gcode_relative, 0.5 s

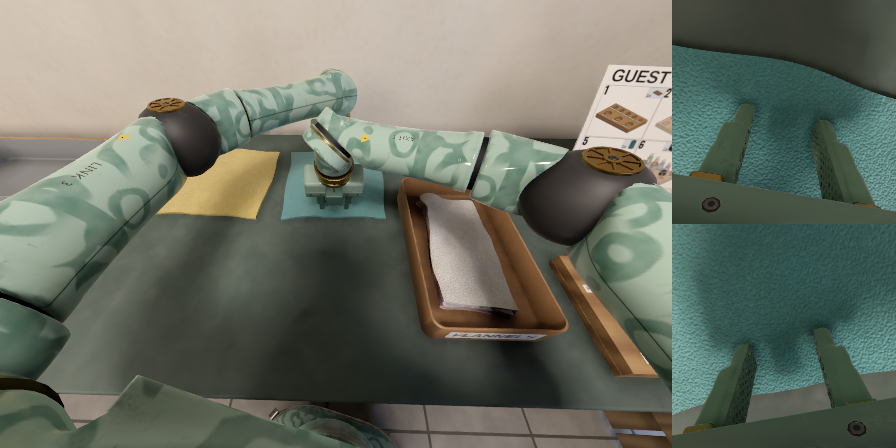R 562 117 837, 27 7 -96, 25 -97 0, 45. L 732 160 838, 32 9 -94, 26 -97 0, 44. Base. Head 14 52. Camera 193 19 1243, 60 15 -78, 25 -97 0

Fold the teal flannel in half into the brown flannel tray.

T1 G91 G1 X-0.2 Y0.4 Z0.0 A0.0 B0.2 C-0.1 S37.7
T2 G91 G1 X0.0 Y-0.1 Z-0.5 A0.0 B0.0 C0.0 S34.9
